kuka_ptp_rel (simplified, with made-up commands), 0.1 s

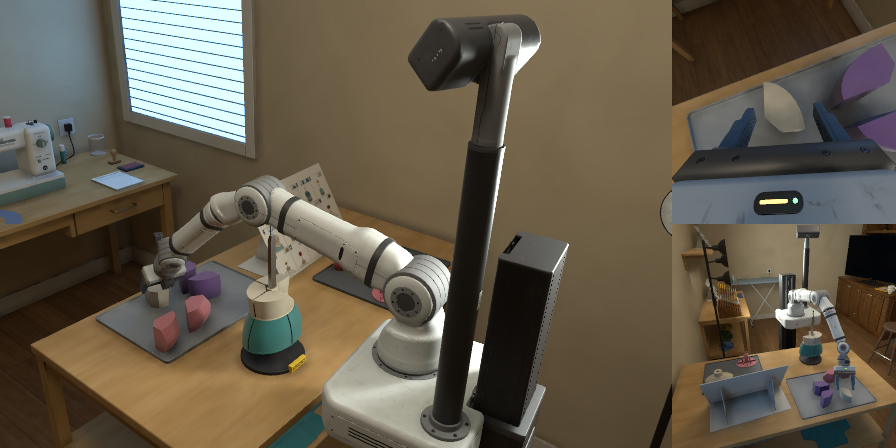R joints 0 71 62 -57 17 73, 882 -55 74, 59 -25 -76, -39 -92 0, 74. Torso joints 599. Base. Camera -305 964 977, 46 -78 -42, -86 -52 4

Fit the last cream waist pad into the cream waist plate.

PTP_REL {A1 0.10, A2 0.69, A3 -0.98, A4 0.85, A5 0.10, A6 -0.95}
